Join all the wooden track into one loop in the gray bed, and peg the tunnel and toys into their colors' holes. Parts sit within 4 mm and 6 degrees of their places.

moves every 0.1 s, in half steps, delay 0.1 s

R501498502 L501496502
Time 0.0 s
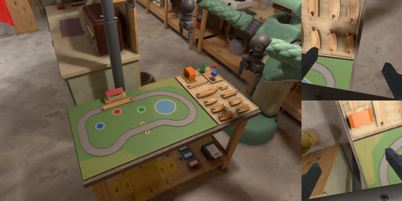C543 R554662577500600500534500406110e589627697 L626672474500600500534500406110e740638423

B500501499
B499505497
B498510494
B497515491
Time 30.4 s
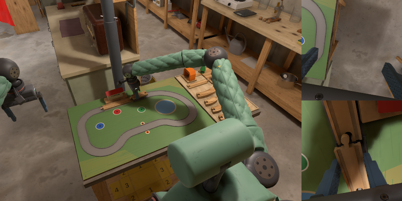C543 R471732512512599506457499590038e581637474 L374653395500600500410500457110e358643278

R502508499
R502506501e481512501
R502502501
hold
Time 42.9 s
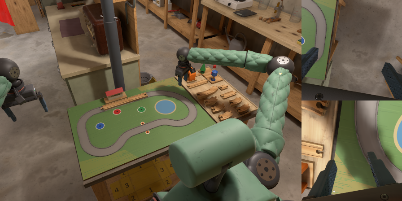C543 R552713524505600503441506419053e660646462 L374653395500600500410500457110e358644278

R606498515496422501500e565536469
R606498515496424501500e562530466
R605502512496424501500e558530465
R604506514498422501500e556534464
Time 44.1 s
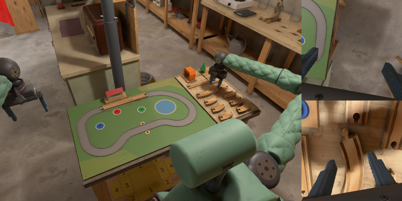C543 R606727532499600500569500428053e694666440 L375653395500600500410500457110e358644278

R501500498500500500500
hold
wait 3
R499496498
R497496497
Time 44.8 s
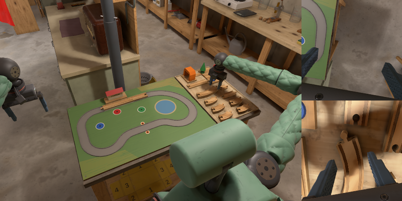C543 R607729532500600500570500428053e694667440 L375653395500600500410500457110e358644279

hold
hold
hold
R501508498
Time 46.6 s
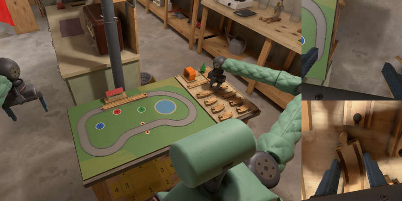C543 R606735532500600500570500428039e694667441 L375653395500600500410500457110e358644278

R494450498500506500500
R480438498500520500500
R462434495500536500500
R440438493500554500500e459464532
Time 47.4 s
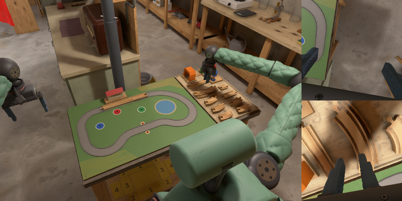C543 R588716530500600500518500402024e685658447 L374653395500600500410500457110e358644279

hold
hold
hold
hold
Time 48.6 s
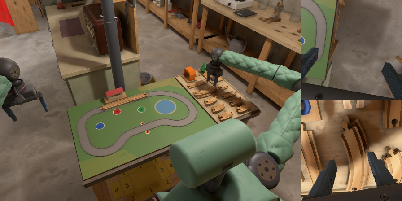C543 R601722532500600499557500418053e690662444 L375653395500600500410500457110e358644278

R511534499
R502518499500498500500
hold
hold
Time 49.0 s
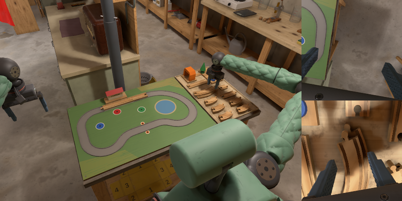C543 R603729532500600500562500422053e692665442 L375653395500600500410500457110e358644279

hold
R501510498
R501522498
R501528498
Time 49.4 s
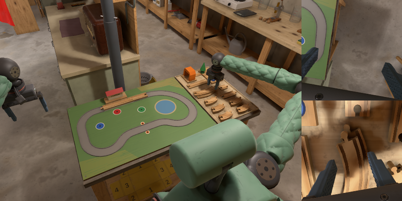C543 R603731532500600499562500421053e692665443 L375653395500600500410500457110e358644279

R501524498502500501500
R501516498
R501504498500500500471
R499498498
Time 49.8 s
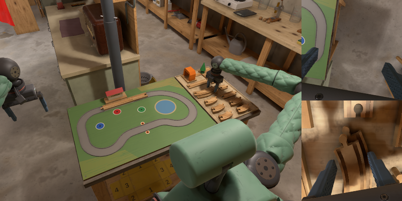C543 R603736532500600500562500421053e692667443 L375653395500600500410500457110e358644279

hold
hold
hold
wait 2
R501492498
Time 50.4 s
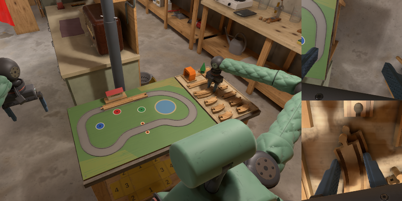C543 R603736532500600500562500421039e692667443 L375653395500600500410500457110e358644279

R501484498
R499468498
R495452496500506500500e489482507
R480440496500518500500e481474513
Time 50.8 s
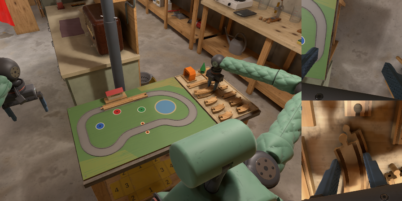C543 R602732532500600500561500421039e692667443 L375653395500600500410500457110e358644279

R464434496500534500500
R443438494500552500500
R427446493500566500500
R419462491500574500500e444464540
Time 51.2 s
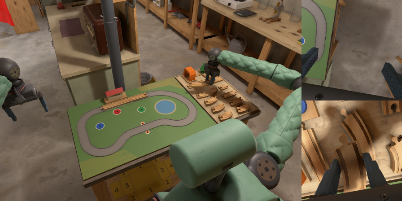C543 R593719532500600500536500407039e688661445 L374653395500600500410500457110e358644278

R415478490500580500500e440464541
R415490490500580500500e438472542
R415494490499580502500e436476542
R417496490499580502500e437474538
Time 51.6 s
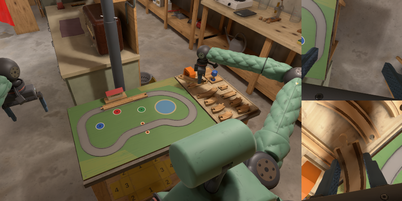C543 R575716530500600500478500402039e678655453 L374653395500600500410500457110e358644279

R419496491499578502500e435478537
R419496491500578500500e430480538
R419498491500578500500e429478535
R419498491500578500500e425478534
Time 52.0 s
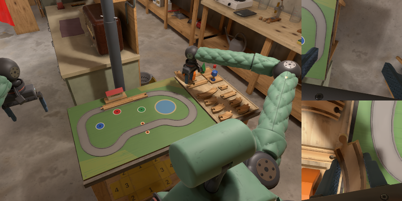C543 R557715529500600500428500430039e665649460 L374653395500600500410500457110e358644278

R417498490499580502500e424478532
R417498490501580502500e423476529
R419496493502578501500
R419496493500580500500
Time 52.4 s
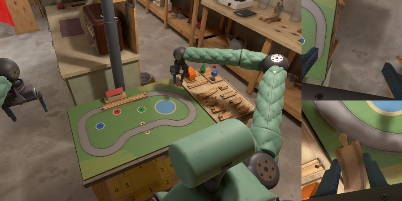C543 R539716527500600500402500482039e651643465 L374653395500600500410500457110e358644278

R419498491500580500500e415482525
R421498491500578500500e415480521
R421496491500578500500e413480518
R421496491502578501500e412482516
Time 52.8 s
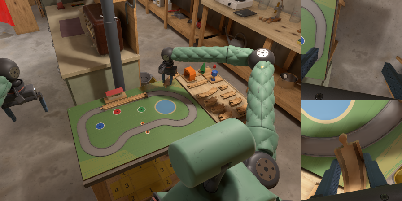C543 R521716526501600499408501540039e635638470 L374653395500600500410500457110e358644278

R419496491502578501500e408484515
R419502491501578502500e409488513
R425508493499574502500e411494511
R441520495500560500500
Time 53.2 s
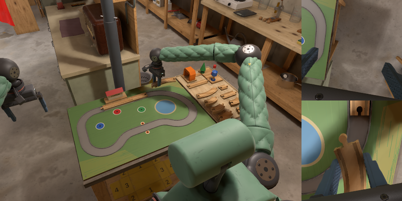C543 R504716524500600500445500583039e619633472 L374653395500600500410500457110e358644278

R458534494500542500500
R478544496502524501500
R492548498502512501500
R500544500e476526512
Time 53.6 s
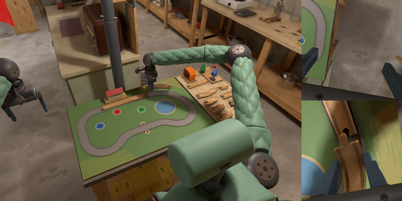C543 R495725523500600500470500595039e608634474 L374653395500600500410500457110e358644278

R502536499e478524510
R502524499e483520508
R502512499
hold
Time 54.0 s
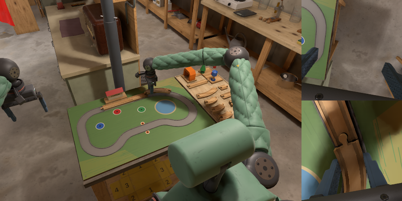C543 R495732523500600500471500596039e607637475 L374653395500600500410500457110e358644278

R502498499
hold
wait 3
R506498500
hold
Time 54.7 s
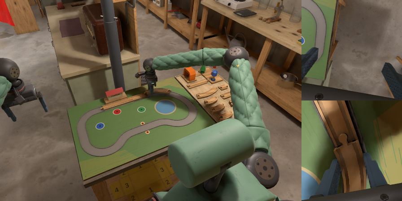C543 R495732523500600500470500596039e606638475 L374653395500600500410500457110e358644278

hold
hold
R502498501
hold
R502502501
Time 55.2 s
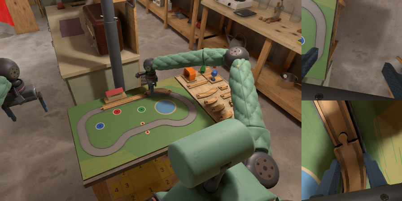C543 R496733524500600500470500596039e607638475 L374653395500600500410500457110e358644278

R502506499
R502512499
R502514499
R502512499
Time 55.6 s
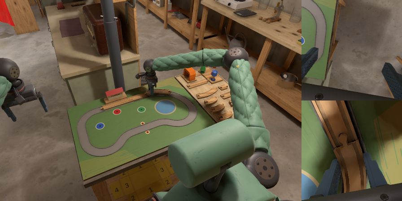C543 R496735524500600500470500596039e607639475 L374653395500600500410500457110e358644278

R501510498
hold
hold
R502500501499500502515
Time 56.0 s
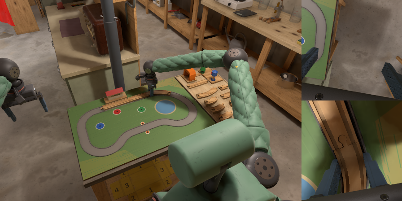C543 R495737524500600500470500596039e606640476 L374653395500600500410500457110e358644278

hold
hold
hold
R502498501
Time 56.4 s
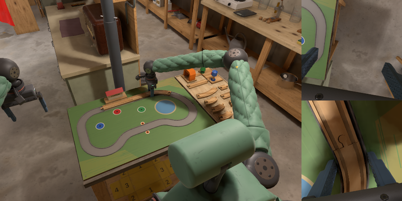C543 R495737524500600500471500596054e606640476 L374653395500600500410500457110e358644278

R502492499
R502486499
R504470499
R511454499e495486496
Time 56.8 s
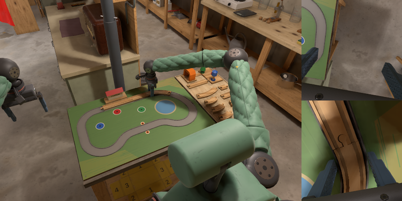C543 R495736524500600500470500596054e607640476 L374653395500600500410500457110e358644278

R529442500500496500500e513478491
R551438503500492500500
R584440506500490500500
R608446507500488500500e586492484
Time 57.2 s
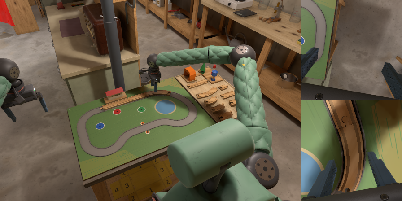C543 R503724524500600500467500594054e613635473 L374653395500600500410500457110e358644278

R626458510500486500500e595498480
R626472510500484500500e603526482
R629488509500484500500e606550485
R633496510500484500500
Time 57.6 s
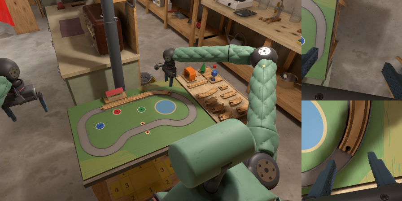C543 R529717526499600500457499590054e636635468 L374653395500600500410500457110e358644278

R632498512501484498500
R631498509499486498500e587530467
R629496509498486499500e582526464
R631498509500484500500e580528461
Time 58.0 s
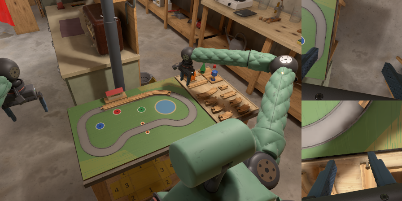C543 R557717528500600500447500585054e660643461 L374653395500600500410500457110e358644278

R629502509500484500500
R627506508500484500500e575560464
R631520509501484498500
R627532508501486498500
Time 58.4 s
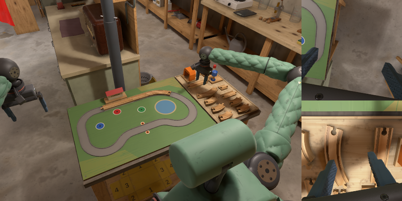C543 R584718530499600500437499578054e680652450 L374653395500600500410500457110e358644278

R605540506498488499500
R582546505498490499500
R547542503501494498500
R523536500e502506499
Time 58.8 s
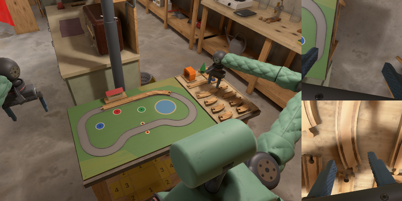C543 R605727532499600499431500572054e692662442 L375653395500600500410500457110e358644278

R507520498
R502508499
hold
hold
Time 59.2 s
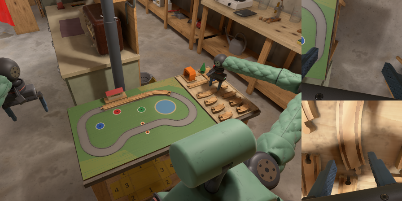C543 R607732532500600500430500572054e694664440 L375653395500600500410500457110e358644279

hold
hold
R499496498
R497496497
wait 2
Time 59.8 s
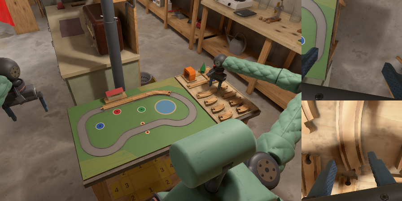C543 R606732532500600500430500572054e694664441 L375653395500600500410500457110e358644279

hold
R499510496
R499522496
R501528498
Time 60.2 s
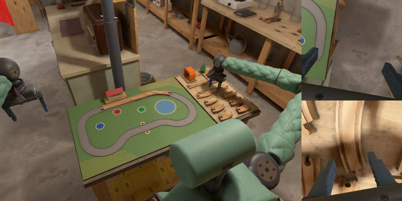C543 R606734531500600500430500572054e693664441 L375653395500600500410500457110e358644279

R500526500
R501516498
R501506498500500500471
hold
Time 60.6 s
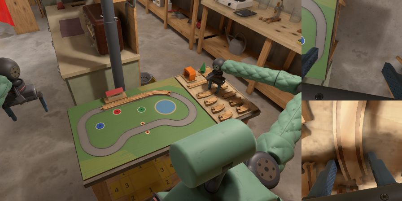C543 R606739532500600500430500572054e693665441 L375653395500600500410500457110e358644279

R499496498
hold
hold
R501492498
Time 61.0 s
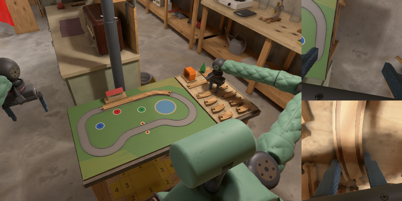C543 R606739532500600500430500572039e693665441 L375653395500600500410500457110e358644279

R501486498
R499470498500498500500
R495456496500496500500
R483446495500484500500e487478509
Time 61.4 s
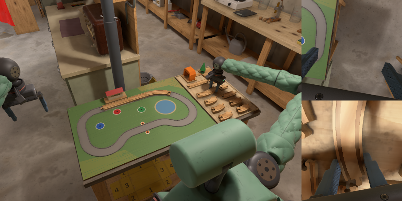C543 R606735531500600500430500571039e693665441 L375653395500600500410500457110e358644279

R467446490500472500500e478476517
R446456486500454500500e467474526
R428472483500438500500e459476534
R416482480500430500500e451478540
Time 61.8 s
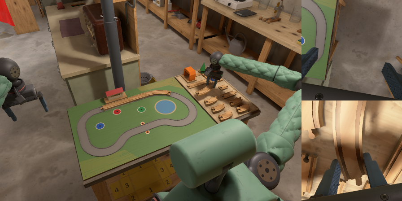C543 R597726530500600500414500550039e691661443 L375653395500600500410500457110e358644279

R411490478499426502500e446480542
R413498478499426502500e443486544
R413498478500424500500e441484543
R414496479500424500500e439486543
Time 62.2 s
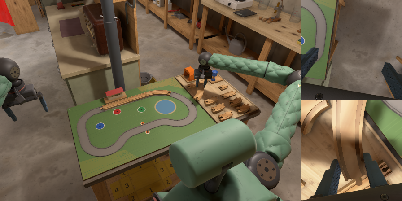C543 R578725526500600500400500498039e682657450 L374653395500600500410500457110e358644279

R413496476500424500500e436484542
R411498476499424502500e434488541
R413496478499424502500e432490540
R416496480499426502500e432492538
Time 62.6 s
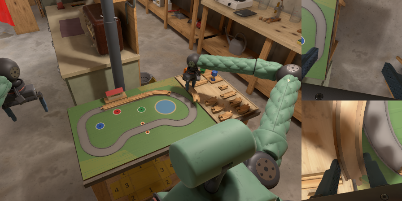C543 R559725521500600500417500444039e670653458 L374653395500600500410500457110e358644278

R427498480500434500500
R440498484500446500500
R461498491500466500500
R481506494499482502500
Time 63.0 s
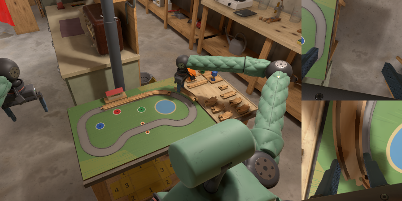C543 R545725518500600500449500414039e659652464 L374653395500600500410500457110e358644278

R495516496501492502500
R501524498
R502528499500500500500e485508510
R502522499
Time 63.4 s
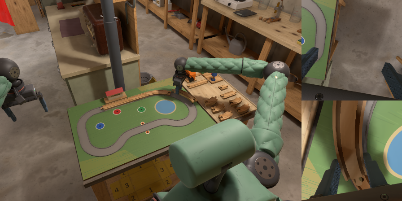C543 R543729518500600500454500411039e657654465 L374653395500600500410500457110e358644278

R502510501
R502504499
R502500499
hold
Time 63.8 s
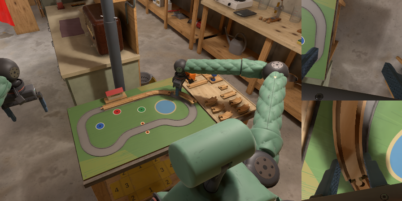C543 R543732518500600500454500411039e656654466 L374653395500600500410500457110e358644278

hold
hold
hold
R504498499
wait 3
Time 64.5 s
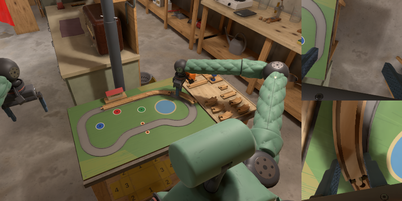C543 R543732518500600500454500411039e657654466 L374653395500600500410500457110e358644278

R491500503
R479502506501500498500
R472502509
R474500509
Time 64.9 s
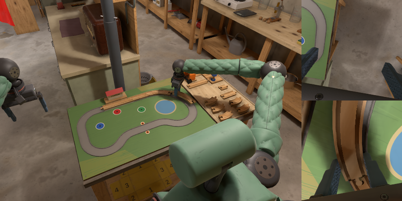C543 R540733519501600500454500411039e654654467 L374653395500600500410500457110e358644278

R484504504
R496508501
R502510499
R504510499
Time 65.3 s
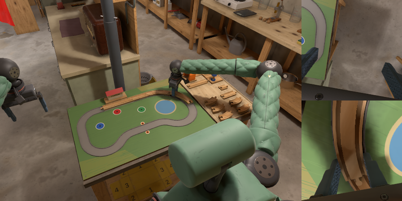C543 R537734520501600500454500411039e650654469 L374653395500600500410500457110e358644278

R504506499
hold
hold
hold
R500502500
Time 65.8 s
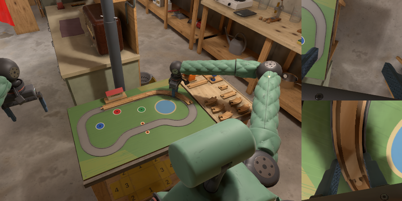C543 R537736520501600500454500411039e650655469 L374653395500600500410500457110e358644278

R500506500
R500506500
R502502499500500500515
hold
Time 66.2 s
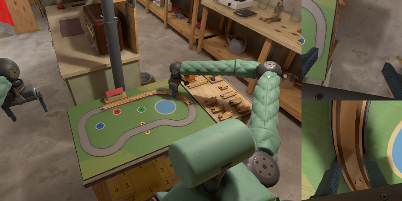C543 R537737520501600500454500411039e650656469 L374653395500600500410500457110e358644278

hold
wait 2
R501496498
R502488499e489494503
R505470497e494488500
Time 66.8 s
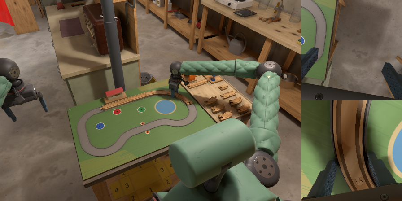C543 R537737520501600500454500411054e650656469 L374653395500600500410500457110e358644278

R512452495500496500500e501486496
R536444490500482500500e525490486
R563448483500468500500e551496475
R595462474499452502500e578510462
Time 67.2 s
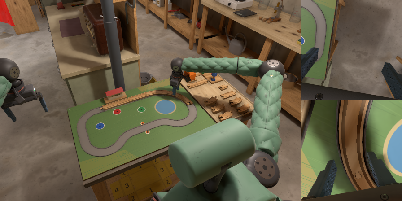C543 R540729519501600500459501409054e654653467 L374653395500600500410500457110e358644278

R618476468499440502500e598524450
R631490466498434499500e605536441
R635496465498430499500e605538433
R634500464500430500500e601540427
